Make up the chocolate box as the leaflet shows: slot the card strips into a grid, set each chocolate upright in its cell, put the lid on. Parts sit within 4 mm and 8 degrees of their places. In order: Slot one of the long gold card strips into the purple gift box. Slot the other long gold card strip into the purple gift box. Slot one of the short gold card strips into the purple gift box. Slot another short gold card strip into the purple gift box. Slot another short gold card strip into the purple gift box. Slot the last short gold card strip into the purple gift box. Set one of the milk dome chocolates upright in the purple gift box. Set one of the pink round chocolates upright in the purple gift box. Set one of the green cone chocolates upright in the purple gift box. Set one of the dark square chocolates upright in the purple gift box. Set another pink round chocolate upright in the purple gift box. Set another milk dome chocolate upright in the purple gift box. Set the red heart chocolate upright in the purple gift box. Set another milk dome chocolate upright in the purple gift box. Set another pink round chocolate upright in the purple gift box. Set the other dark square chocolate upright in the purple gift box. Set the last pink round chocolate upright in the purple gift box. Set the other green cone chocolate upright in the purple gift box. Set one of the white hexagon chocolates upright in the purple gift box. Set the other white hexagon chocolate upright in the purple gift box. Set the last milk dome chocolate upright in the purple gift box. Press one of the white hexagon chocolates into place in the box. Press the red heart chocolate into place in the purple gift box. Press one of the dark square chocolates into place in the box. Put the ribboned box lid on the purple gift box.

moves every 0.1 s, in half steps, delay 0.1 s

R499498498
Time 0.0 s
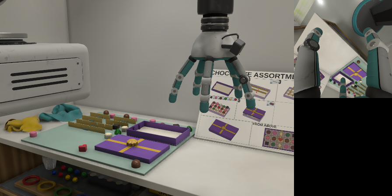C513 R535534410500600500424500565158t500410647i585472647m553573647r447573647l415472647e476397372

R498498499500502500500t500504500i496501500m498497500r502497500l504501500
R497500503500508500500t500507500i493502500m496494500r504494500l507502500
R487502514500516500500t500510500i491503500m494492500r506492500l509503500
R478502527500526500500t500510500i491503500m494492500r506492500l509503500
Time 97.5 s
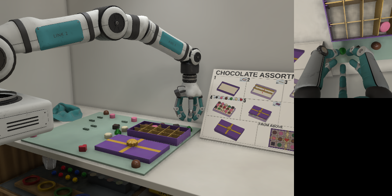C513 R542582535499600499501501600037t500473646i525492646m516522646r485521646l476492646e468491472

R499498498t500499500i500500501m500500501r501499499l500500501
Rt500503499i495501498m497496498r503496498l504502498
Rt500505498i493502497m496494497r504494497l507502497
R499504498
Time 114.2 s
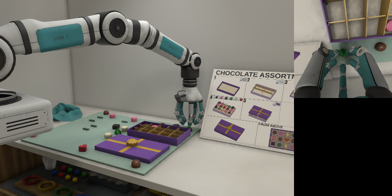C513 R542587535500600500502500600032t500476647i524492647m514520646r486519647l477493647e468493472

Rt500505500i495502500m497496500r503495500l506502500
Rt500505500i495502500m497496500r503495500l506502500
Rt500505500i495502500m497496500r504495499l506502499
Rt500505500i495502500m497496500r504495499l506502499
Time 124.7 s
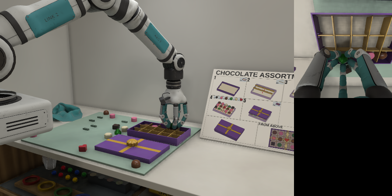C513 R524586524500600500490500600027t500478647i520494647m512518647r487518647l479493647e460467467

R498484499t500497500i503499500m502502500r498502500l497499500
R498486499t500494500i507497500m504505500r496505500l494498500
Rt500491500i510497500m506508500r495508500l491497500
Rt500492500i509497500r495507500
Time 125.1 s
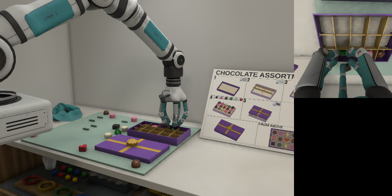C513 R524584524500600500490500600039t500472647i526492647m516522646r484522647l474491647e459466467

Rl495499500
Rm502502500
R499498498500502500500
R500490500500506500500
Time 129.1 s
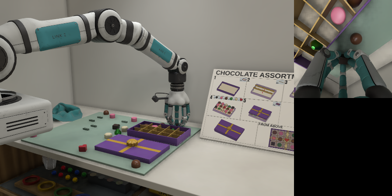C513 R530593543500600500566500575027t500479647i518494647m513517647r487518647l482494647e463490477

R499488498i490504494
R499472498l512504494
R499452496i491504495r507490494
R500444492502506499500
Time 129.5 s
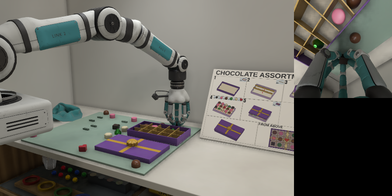C513 R530587543500600500566500575025t500480646i517494646m512516646r488517647l483494647e462487476

R500456484500516500500
R500476471500524500500
R502490456500530500500
R505496443500534500500
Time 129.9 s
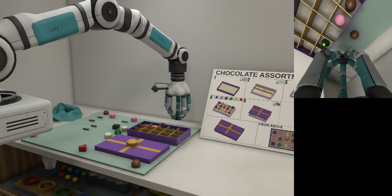C513 R530582539500600500575500566025t500480646i517494646m512516646r488517647l483494647e462481474

R504496432500536500500i492504496l513505493
R504498431500536500500
R503498435500536500500
R502502448500534500500
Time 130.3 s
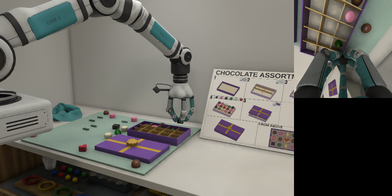C513 R531581526500600500590500544025t500480646i517494646m513516646r488517647l483494647e462471468

R502506462500530500500
R502510477498522501500
R501510487498512501500
R498506494500504500500
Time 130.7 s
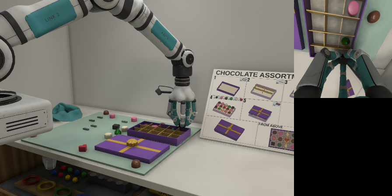C513 R532584519500600500597500525025t500480646i517494646m513516646r488517647l483494647e463468464

R498502499
hold
hold
Ri493505496m491490494
R499500498500504500500
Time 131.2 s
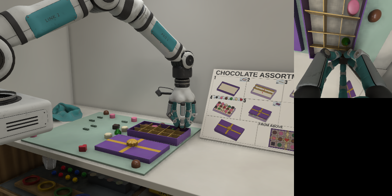C513 R532584519500600500597500525025t500480646i517494646m513516646r488517647l483494647e463468464

R499504498500510500500
R499508498500512500500
R499510498
R499508498
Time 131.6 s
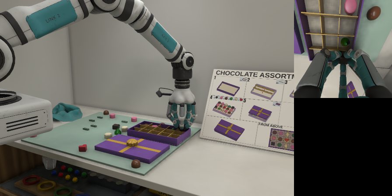C513 R532586519500600500598500519025t500480646i517494646m512517647r488518647l483494647e464470465

hold
Rt500504498i497502498m496495497r504495497l507502497
Rt500501500i499500500m500499500r500499500l501500500
Rt500499500i501500500m500501500r500501500l499500500
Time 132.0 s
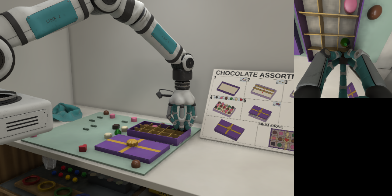C513 R532586519500600500598500519026t500479646i518494646m513517647r488518647l483494647e464470465

R499496498m500501500
R499492498t500499499i501500499r500500499l499500499
R499484498m500501499r499500499
R499484498t500495500i505499500m503504500r497503500l495498500
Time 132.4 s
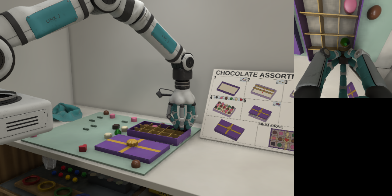C513 R532585519500600500598500519030t500478646i519493646m514518647r486519647l481494647e463469464

Rt500492500i509497500m505507499r495507499l489497499
Rt500490501i511497501m506508500r494507500l488496500
Rt500494500m504505500r496505500
Rt500497500l496499500
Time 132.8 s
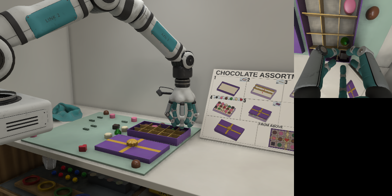C513 R532584519500600500598500519048t500468647i529491647m519526646r481526647l470490647e463469464

R496494501
R489486507
R473484524500494500500t500503500i496501500m498497500r503497500l503501500
R454488546500486500500t500505500i495501500m497496500r503495500l504501500
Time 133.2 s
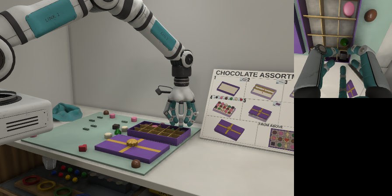C513 R530582521500600500598500520049t500468646i530490647m519526647r481526647l469490646e462467465

R437496565500478500500m497496500r503496500l504501500
R428498578500470500500i497501499m498498499r502497499l503501499
R423498581502464499500t500505498i492503497m495494497r505493497l508503497
R423498581502462501500t500499500i499500500m499500500r501499500l499500500
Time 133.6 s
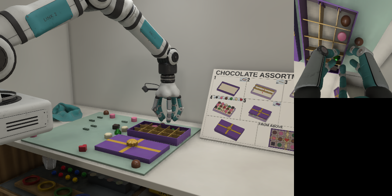C513 R515582537501600500592500540037t500473646i524492646m516521646r485521646l475492645e455467472

R423498581501462502500t500502499i497501499m498497499r502497499l502501499
R423498583500460500500t500499501i503499501m501502501r498503501l498499501
R423498583500460500500m501501501l499500501
R423498581500464500500
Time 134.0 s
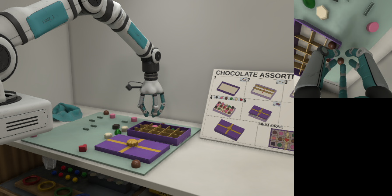C513 R498582555500600499576500565036t500473646i524492646m515521646r485521646l475492646e447470481

R425498576502468501500
R432496570502474501500
R448498554500482500500
R467502532500490500500
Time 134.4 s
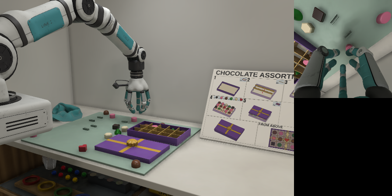C513 R485582569500600500563500578038t500473646i525492646m516522646r484522646l474492646e441474487

R485502512
hold
R499498498
hold
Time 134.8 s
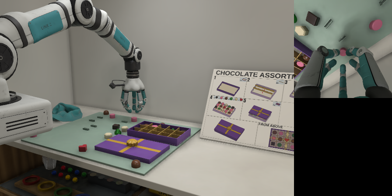C513 R481582572500600500561500579038t500473646i525492646m516522646r484522646l474492646e439477489

hold
R501498498502488499500
R501498498502476499500
R501498498500472500500
R499498498500472500500
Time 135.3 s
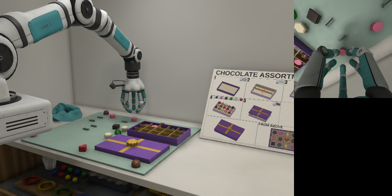C513 R482582572500600500552499586038t500473646i525492646m516522646r484522646l474492646e439477489

R499498498500472500500
R499498498500472500500
R501504496500472500500
R501514498500474500500
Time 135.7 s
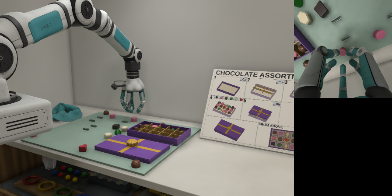C513 R482583572500600500535500594038t500473646i525492646m516522646r484522646l474492646e439477489

R501532498501484502500
R499544498t500501500i499500500m499499500r501499500l501500500
R499538496t500505500i496501500m497496500r503497500l504501500
R499522496r503496500
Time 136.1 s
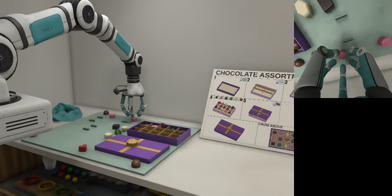C513 R482590572499600500523500597036t500474646i525492646m515521646r484522646l474492646e440483491

Rt500505500i496502500m497496500r503496500l504501500
Rt500505500i496502500m497496500r503496500l504501500
R501498498t500505500i496502500m497496500r503496500l504501500
Rt500503500i496501500m497496500r503496500l504501500
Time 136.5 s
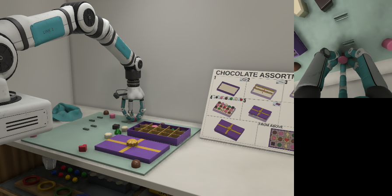C513 R482592572500600500523500597025t500480647i520494646m512517647r488517647l479493646e440483491

Rt500499499i496501500m500500499r500500499l504501500
Rt500504498i497501498m497496497r502496497l503501498
Rt500507497i493502496m495492495r505493496l507502496
Rt500510496i490503494m493490494r507490494l510503494
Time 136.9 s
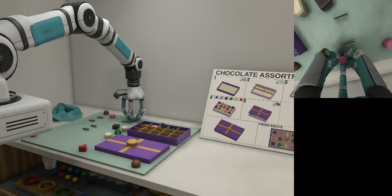C513 R482592572499600500523500597023t500481647i518494647m511516647r488516646l481494647e440483491

R499496498
R499488498t500508496
R499474496r506491495
R500454494
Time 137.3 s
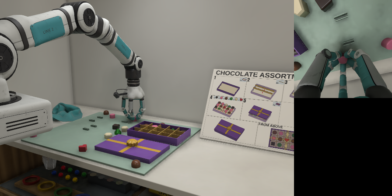C513 R482590572500600500523500597022t500481647i518494646m511515646r489516646l481494646e440482490

R502442485
R508452462
R513472434
R519488410
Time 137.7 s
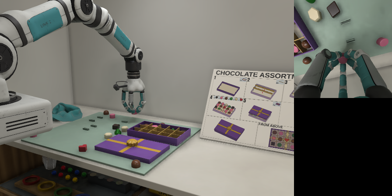C513 R483582567500600500523500597022t500481647i518494646m511515646r489516646l481494646e440474487

R522494392
R523496386
R522498390
R519504404
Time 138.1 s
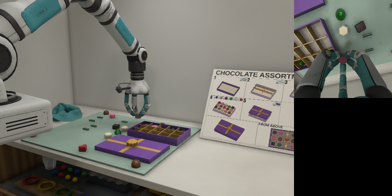C513 R488581542500600501524499597022t500481647i518494646m511515646r489516646l482494646e442457474

R516512423
R510512454
R504510478
hold
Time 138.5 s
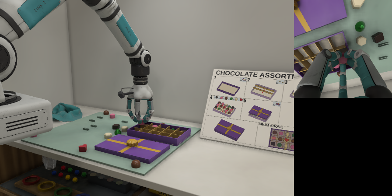C513 R491584532499600501523500597022t500481647i518494646m511515646r489516646l482494646e444454470

hold
hold
R499504496
R497510497499500498500
R497512497
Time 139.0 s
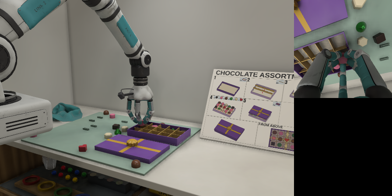C513 R491584531500600500523500597022t500481647i518494646m511515646r489516646l482494646e444454470

R499510498
hold
Rt500506497i493503496m495493496r505494496l506503497
Rt500502499i498501499m498498499r502498499l502501499
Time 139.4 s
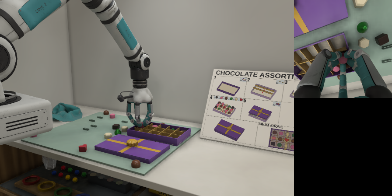C513 R491587531500600500523500597022t500481647i518494646m511515646r489516646l482494646e444455471

Rt500499500i501500500m500501500r499500500l499500500
hold
R499494498t500499500i501500500m501500500r500501500l499500500
R499488498t500499500m501500500r500501500l499500500
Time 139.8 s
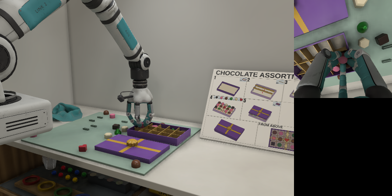C513 R491587531500600500523500597025t500480647i519494646m512517647r487517647l480494646e444455471

R499482496t500497500i503499500m502502500r498502500l497499500
Rt500493500i506498500m504506500r496505500l494498500
Rt500490500i509497500m505508500r494508500l491497500
Rt500491500i509497501m506508500r495508500l491497501
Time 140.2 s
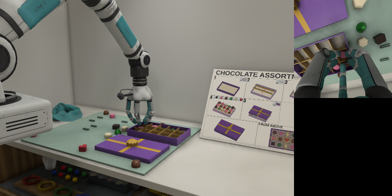C513 R491584531500600500523500597031t500476647i522493646m514519647r486519647l477493646e444454470

hold
Ri504499500m502503500l497499500
R501496498i502499500r499501500
R504490501
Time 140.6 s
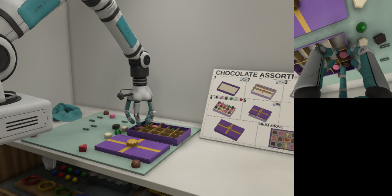C513 R491584531500600500523500597049t500467647i530490647m519526647r481527647l469490647e444454470

R512484507t500503500i498500500m499498500r501498500l502500500
R532486520502496499500t500506500i495502500m497496500r503496500l504501500
R553492533500492500500m497496500r503496500
R568496546500490500500t500501500i499500500m499499500r501499500l502501500
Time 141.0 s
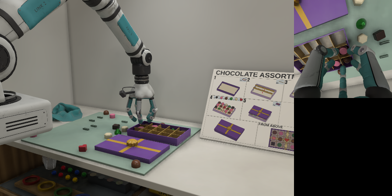C513 R495582535501600500522500598043t500471647i528491647m518524647r482525647l471490646e446458472

R576498552500490500500t500504498i495502498m496495498r503495498l505502498
R573498546502492499500t500501500i499500500m499499500r501498500l502501500
R560498538502494499500
R540500524502496499500
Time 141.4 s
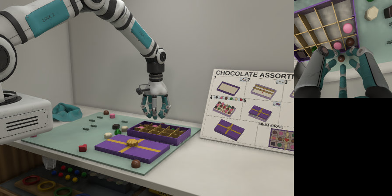C513 R510582546500600500515500599036t500474646i525492646m515521646r485521646l474492646e453472477

R520502511t500499500
R507500504
R502498499500498500500
hold
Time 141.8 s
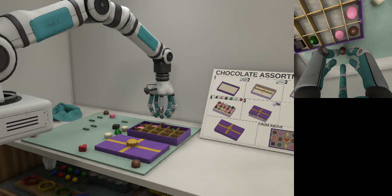C513 R514582549500600500514500599037t500473647i526492647m516522647r484522647l474492646e455476478

hold
R501498498502494499500
R501498498502488499500
R501500496500486500500
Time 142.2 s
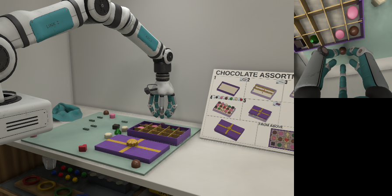C513 R515583549500600500510500600038t500473647i526492647m516522647r484522647l474492646e455476478

R499506498500486500500
R499516498
R499526498
R501532496
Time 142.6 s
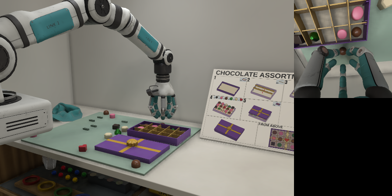C513 R515585549500600500502500600038t500473647i526492647m516522647r484522647l474492646e455478478

R501532498
R499520498
R499512498
R502508501
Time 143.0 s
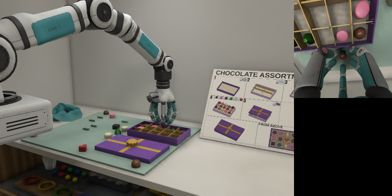C513 R515591549500600500503500600038t500473647i526492647m516522647r484522647l474492646e456481479

R507510504t500502500i498501500m499498500r501499500l501500500
R505508503t500505500i495502500m497496500r503496500l504501500
R502502499t500505500m497496500
Rt500505500i495502500m497496500r503496500l504501500
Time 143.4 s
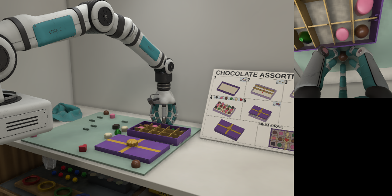C513 R516593550500600500503500600032t500476647i523493647m514519647r486520647l476492646e457484480

Rt500505500i495502500m497496500r503496500l504501500
Rt500505500i495501500m497496500r503496500l504502500
Rt500501500m500499500l504502500
Rt500500499i499500499r500500499l505502500
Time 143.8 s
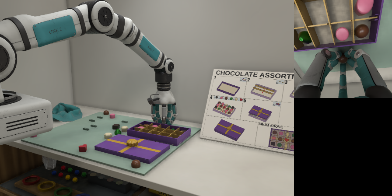C513 R516593550500600500503500600024t500480647i519494647m512517647r488517647l480493647e457484480

Rt500503498i496501498m498497498r502497498l501500499
Rt500507497i492503496m494493496r505493496l505501497
Rt500510496i487504493m492489493r508489494l509503494
Rm492489494l510503495
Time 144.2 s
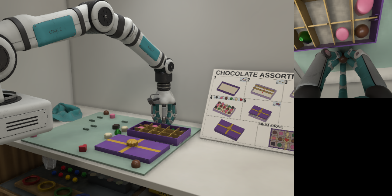C513 R516593550500600500503500600022t500481647i518494647m511516647r489515647l482494646e457484480

R499488498i488504494l510503495
R499476498
R499456496
R495444489
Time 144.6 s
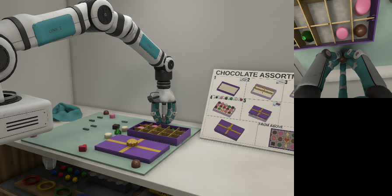C513 R516590550500600500503500600021t500482647i518494647m511515647r489515647l482494646e456482480

R482450472
R467470449
R451486428
R444496416
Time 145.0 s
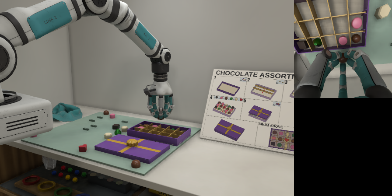C513 R509582540500600501503499600021t500482647i518494647m511515647r489515647l482494646e452465473

R445502420
R455506435
R475508461
R491510482
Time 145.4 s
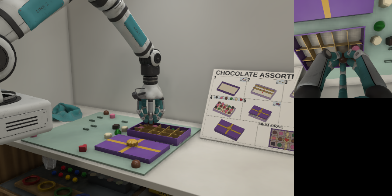C513 R500583527500600501503499600021t500482647i518494647m511515647r489515647l482494646e448455468

R498506492
hold
hold
R499500498
R499504498
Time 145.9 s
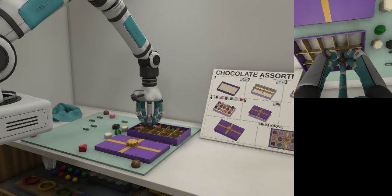C513 R500584526500600500503500600021t500482647i518494647m511515647r489515647l482494646e448455468

R499510496
R499512496
R499510498500502500500
R499506498
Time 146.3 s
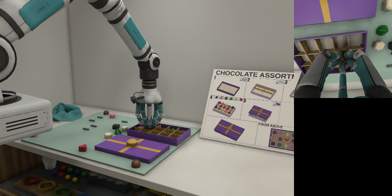C513 R500586526500600500503500600021t500482647i518494647m511515647r489515647l482494646e449456468

hold
Rt500506497i491503496m495492496r506493496l507502497
Rt500502499i497501499m498497499r502498499l502501499
Rt500499500i501500500m500501500r499500500l499500500
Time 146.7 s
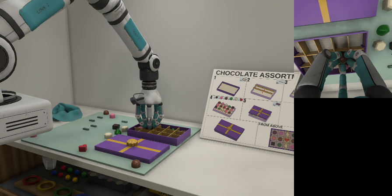C513 R500587526500600500503500600022t500481647i518494647m511516647r489516647l482494646e449457468

hold
R501494498m500501499r500500499
R501490498t500499499i501500499m501500499r500501499l499500499
R499486498t500497500i503499500m502502500r499503500l497499500
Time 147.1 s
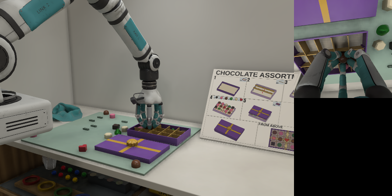C513 R500586526500600500503500600025t500480647i519494647m512517647r488517647l480494646e449456468

R499486498t500493500i507498500m504505500r496506500l493498500
R499486498t500491500i509497500m505507500r495507500l491497501
Rt500490500i510497500m506508500r494508500l490496501
hold
